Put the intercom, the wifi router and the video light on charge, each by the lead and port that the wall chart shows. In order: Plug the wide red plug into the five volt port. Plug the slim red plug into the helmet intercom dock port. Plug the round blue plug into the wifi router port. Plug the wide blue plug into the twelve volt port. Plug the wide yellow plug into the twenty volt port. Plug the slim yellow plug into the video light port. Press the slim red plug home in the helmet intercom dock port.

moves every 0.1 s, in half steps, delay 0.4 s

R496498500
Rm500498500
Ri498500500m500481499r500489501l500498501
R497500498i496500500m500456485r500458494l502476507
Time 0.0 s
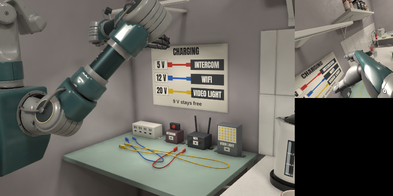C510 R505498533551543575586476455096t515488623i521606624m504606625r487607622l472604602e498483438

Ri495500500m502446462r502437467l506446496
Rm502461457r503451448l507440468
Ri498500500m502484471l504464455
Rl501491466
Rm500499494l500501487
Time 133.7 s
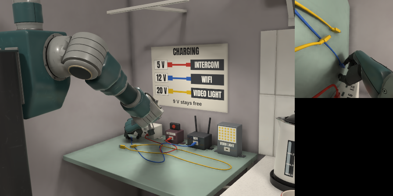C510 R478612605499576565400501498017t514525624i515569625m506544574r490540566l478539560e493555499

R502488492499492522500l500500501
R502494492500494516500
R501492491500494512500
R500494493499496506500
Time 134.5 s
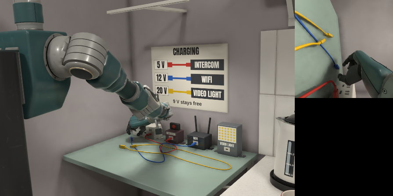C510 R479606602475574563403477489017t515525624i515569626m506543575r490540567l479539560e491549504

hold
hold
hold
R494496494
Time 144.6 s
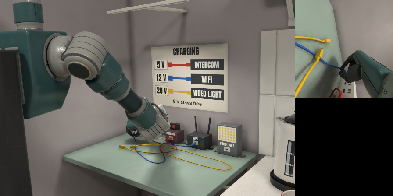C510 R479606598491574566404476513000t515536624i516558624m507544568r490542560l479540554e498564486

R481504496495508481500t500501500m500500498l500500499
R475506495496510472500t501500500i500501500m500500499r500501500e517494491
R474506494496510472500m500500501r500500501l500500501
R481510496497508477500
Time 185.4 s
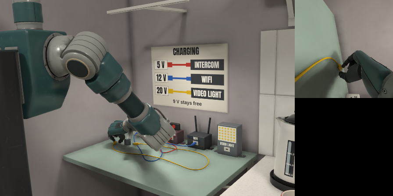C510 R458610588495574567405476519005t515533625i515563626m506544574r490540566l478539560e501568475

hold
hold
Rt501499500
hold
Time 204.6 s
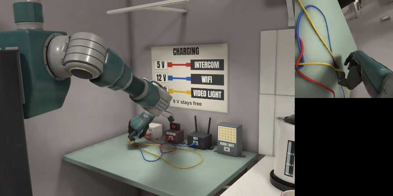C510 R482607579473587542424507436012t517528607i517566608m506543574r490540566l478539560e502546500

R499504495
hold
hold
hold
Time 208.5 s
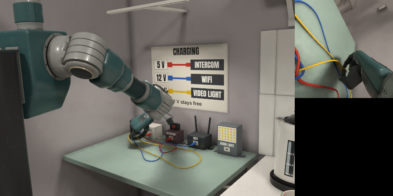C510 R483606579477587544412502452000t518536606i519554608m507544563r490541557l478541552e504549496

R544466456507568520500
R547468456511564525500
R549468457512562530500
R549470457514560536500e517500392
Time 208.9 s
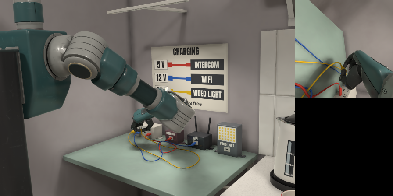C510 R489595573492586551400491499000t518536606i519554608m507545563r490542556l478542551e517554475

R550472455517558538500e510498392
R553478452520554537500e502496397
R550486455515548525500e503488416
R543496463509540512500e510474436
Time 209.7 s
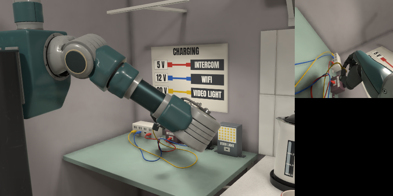C510 R510584556506574566440450562000t518536606i519554608m507545563r490542556l478542551e526554431

R550502450511542504500e394594440
R560504445519546507500e387580443
R562506441526544506500e392564451
R557506446528540507500e404548462
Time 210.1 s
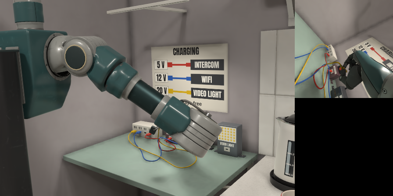C510 R518584550519572567456445571000t518536606i519554608m507545563r490542556l478542551e524554421

R548506454525534505500e421538477
R537504464520528505500
R524504475515520502500
R512500488
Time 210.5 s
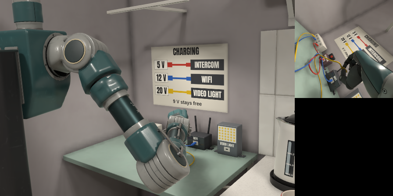C510 R530584539535563569480433571000t518536606i519554608m507545563r490542556l478542551e503570410

hold
Rt499505498i501493496r500501499
hold
R496498500
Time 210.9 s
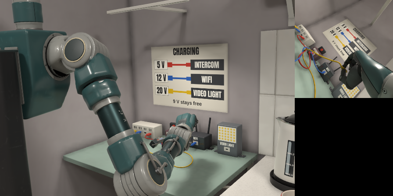C510 R538584533545555570494423564000t518536606i519554608m507545563r490542556l478542551e490576406

hold
R497498501
R496498502
hold
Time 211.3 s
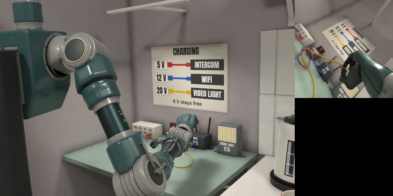C510 R538584533546555570494423564000t517536606i519554608m507545563r490543556l478542551e489576406

hold
hold
R511502481503504499500
R526504464507510500500
R539506446510514499500
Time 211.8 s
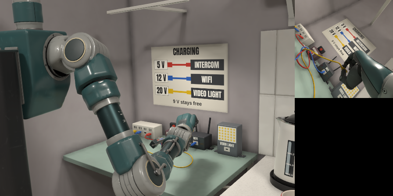C510 R538584533546555570494423564000t517536606i519554608m507545563r490543556l478542551e489576407

R543506439512516500500
R545506436512518500500
R544508437513518498500
R544508437511518497500
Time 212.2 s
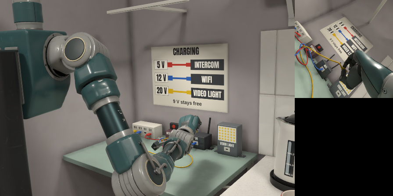C510 R541585529548553570497421562000t517536606i519554608m507545563r490543556l478542551e489575404

R545508438511518497500
R543506442510518499500
R538506448510514499500
R530504457507512500500
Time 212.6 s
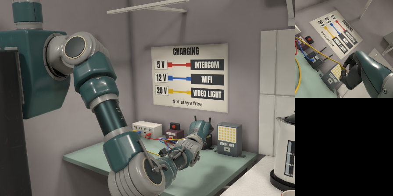C510 R551586516557547568503416555000t517536606i519554608m507545563r490543556l478542551e488572397

R521504468505510499500
R510502483
hold
R500498500
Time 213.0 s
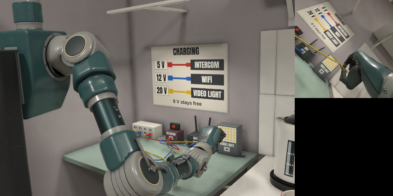C510 R560587505564542565508413548000t517536606i519554608m507545563r490543556l478542551e487569393

hold
hold
hold
hold
R500500500
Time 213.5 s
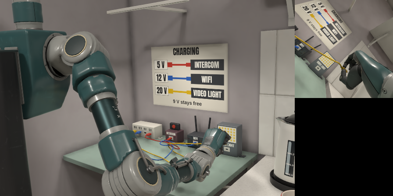C510 R562588501566540563510412546000t517536606i519554608m507545563r490543556l478542551e486569392

hold
hold
R497498501
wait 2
R495492504508492502500
R493486508515482502500
R491480511522470501500
R487476514527462502500
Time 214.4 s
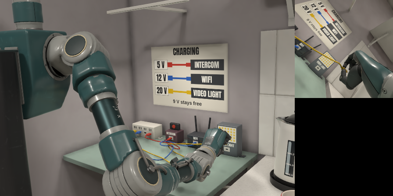C510 R563588501566540563510412546000t517536606i519554608m507545563r490543556l478542551e486569392

R484468519537458501500
R481470524539456500500
R480488530527456497500
R480514537504460493500
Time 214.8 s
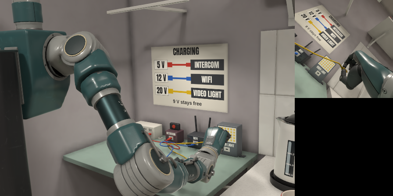C510 R561586503558535573506408539000t517536606i519554608m507545563r490543556l478542551e495563391

R481546544475468488500
R483570545454474484500
R485584538445478479500
R488584528448482479500
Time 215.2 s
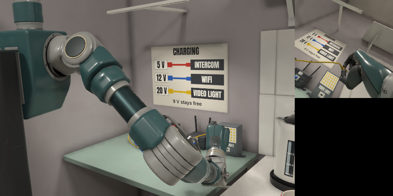C510 R557580508533516593498402518000t517536606i519554608m507545563r490543556l478542551e509557397

R491570516453490482500
R494550506457496482500
R496532500465498484500
R497520498470500487500
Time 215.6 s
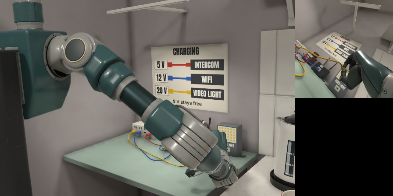C510 R554594517517537591482410540000t517536606i519554608m507545563r490543556l478542551e519553405

R496512500477500491500
R496506500483500493500
R497502498491500495500
R497500498
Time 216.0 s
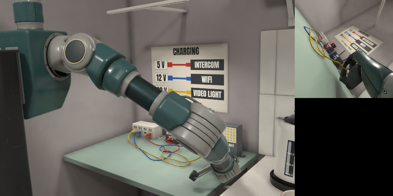C510 R554606518520560578470428563000t517536606i519554608m507545563r490543556l478542551e524547407

hold
hold
Rt500502499i501497498
Rt500501500i500499500
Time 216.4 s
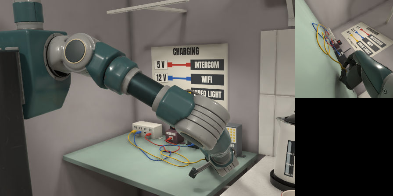C510 R553609518523568570466438571000t517536606i519554608m507545563r490543556l478542551e526544407

Rt500499500i500501500
Rt500498500i500502500
Rt500497500i500502499
Rt500497501i499503500
Rt500493501i499510500m500499504r500499504l501498502
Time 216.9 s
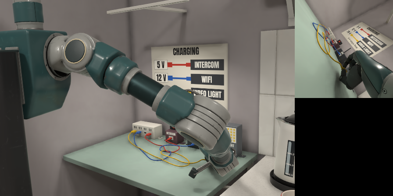C510 R553609518523568570466438571000t517535606i519554608m507545563r490543556l478542551e526544407

Rt500492500i499511500m500498507r500499503l500499503
Rt500496499m500498507r500498506l501498505
Rm500500506r500499504l500499504
Rm500501504
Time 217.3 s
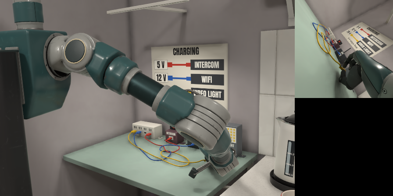C510 R553609518523568570466438571004t517532606i518557608m507545563r490543556l478542551e526544407

Rt501498501r500500502l500500502
R498492499r500500502
R498478499498502499500m500500501r500500502l501500502
R496472500493506491500r500500502
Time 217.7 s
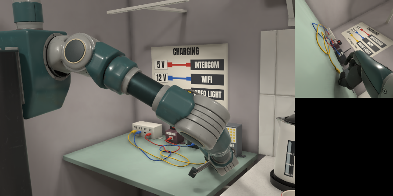C510 R553609518523568570466438571013t517527606i517567608m507543571r490541562l478540556e526543407

R491480499483512481500
R487492499475518471500l500500501
R482496499467524465500t500501500r500500501
R482498499465526461500
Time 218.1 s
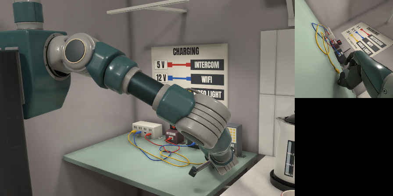C510 R554607518524568569466439572015t518526607i517568608m507544574r490541564l478539558e526542406

R485498498467524462500
R488500500469520466500
R488502500473518470500
R491500499479516476500
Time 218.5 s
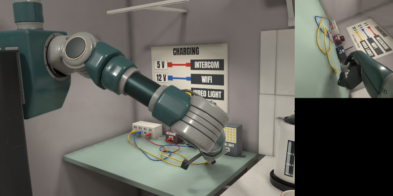C510 R552605518543572555466457584015t518526607i517568608m507544574r490541566l479539560e521544400

R493500500485512482500
R495498501489508487500
R496500500
hold
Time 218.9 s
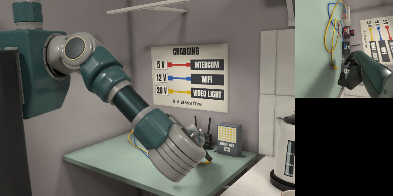C510 R551605517567567531472483595014t518527607i517568608m507544574r490541566l479539560e509560400

hold
hold
R501506503501484498500
R505512507501468498500
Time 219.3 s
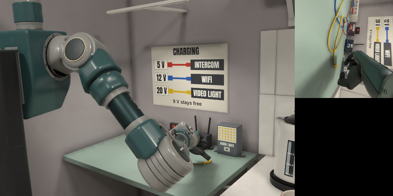C510 R551605516575563522477494597014t518527607i517568608m507544574r490541566l479539560e504566403

R510518511501458498500
R510518511500458500500
R507516511500462500500
R507514509500468500500
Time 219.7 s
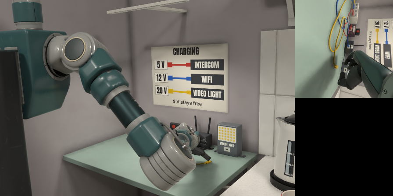C510 R551606517574562527471493595014t518527607i517568608m507544574r490541566l479539560e505564402

R502520504500478500500
R500522500
R496516500
hold
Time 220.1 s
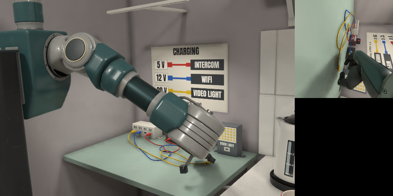C510 R553610520564562546446494584014t518527607i517568608m507544574r490541566l479539560e521548404

hold
hold
hold
hold
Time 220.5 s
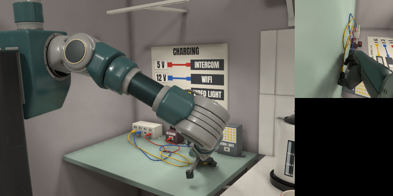C510 R553613521561562550441494580014t518527607i517568608m507544574r490541566l479539560e526544408

R498498496
hold
hold
R498498499
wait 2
R498500499
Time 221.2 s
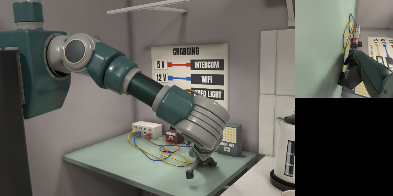C510 R553613520561562550441494580014t518527607i517568608m507544574r490541566l479539560e526544407

R498502499
R497504498
R497504498t500499500
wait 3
R496504500495500497500
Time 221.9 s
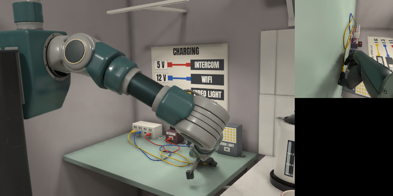C510 R553614520561562550441494580014t517527606i517568608m507544574r490541566l479539560e526544408

R496506500492500493500
R497504501492500493500
R498502499497500498500t502499501
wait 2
Rt502502501i500497500
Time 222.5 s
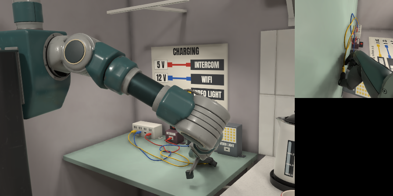C510 R553614520562562548440498580014t516526606i517568608m507544574r490541566l479539560e526544408

Rt501505500i500495500
hold
Ri501495500
Ri501495500
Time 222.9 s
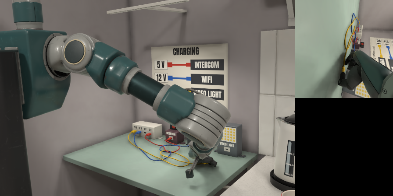C510 R553614520563562547440499580014t517526606i517568608m507544574r490541566l479539560e526543409

Rt501502500i501495500
Rt500502500i500495500
R498504496t500503500i500495500
Rt500503500i500495500
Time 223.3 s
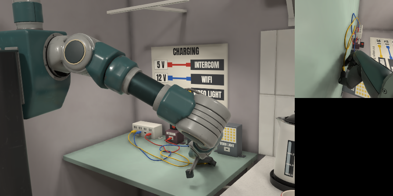C510 R553614520563562547440499580007t517531606i518562608m507544574r490541566l479539560e526543409

Rt500499500i500499499
Rt501501499i501497498m500500499r500500499l500500499
Rt501503498i501496497m500500497r500500497l500500497
R498502496i501496498l501500497
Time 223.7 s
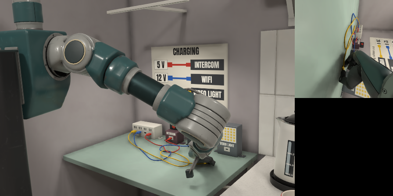C510 R553614521563562547440499580003t517533606i518559608m507544574r490541566l479539560e526543409

Ri501496499m500500497r500500497
Rm500500497r500500497l501501498
Rm500500497l500500498
Ri500495498m500500497r500500497l500500498
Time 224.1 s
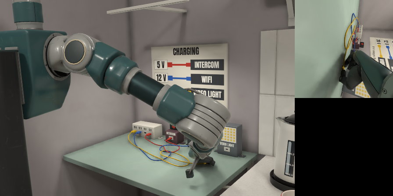C510 R553614521563562547440499580002t517534605i518558607m507544572r490541564l478539558e526543409

Rt500503499m500500497l500500498
R498488499t500505498i501493497m500500497r500501497l500501498
R497468498m500500497l500501498
R506454506500496500500t500504498i501494497l500501498
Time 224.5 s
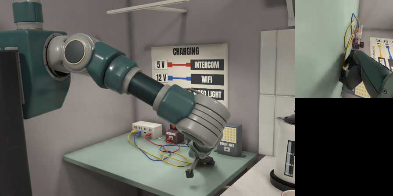C510 R553614520563562547440499580002t518534606i519558608m507544568r490541561l479540555e526543408

R519458516500488500500t500502499i501496498m500501498r499501499
R533462526501484498500m500501500l501500500
R539474528500482500500m500500502r500500501l500500501
R537486524500484500500i500497498
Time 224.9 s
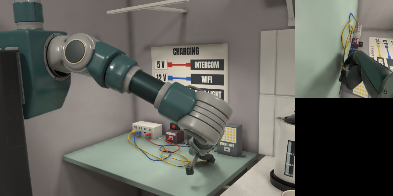C510 R553610520563562547440499580002t517534606i518557608m507544565r490541558l479541552e527541408

R538492522500484500500m500500502l500500501e519476543
R533496519500484500500r500500501
R530498520500484500500
R527496518498486499500l501499501
